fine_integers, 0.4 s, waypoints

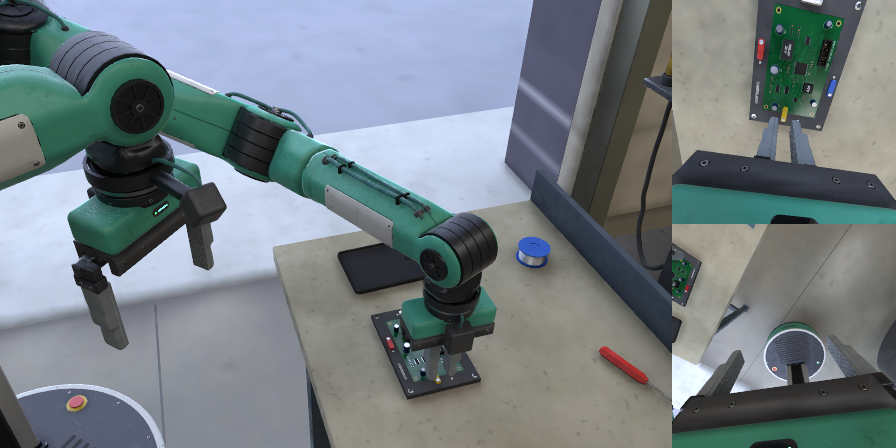R 578 -2 1124, 0 0 -100, 0 -100 0, 110. L 781 259 860, 0 0 -100, 71 71 0, 16. Camera 936 -293 1532, -40 69 -61, 87 49 -1
57783,-231,112415,31402,1,-30,11000,78062,25875,85966,-12030,-28989,-24,1621

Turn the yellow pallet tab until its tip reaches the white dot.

57780,-167,112402,31407,3,-16,11000,78061,25883,84166,-12056,-28989,-40,1621
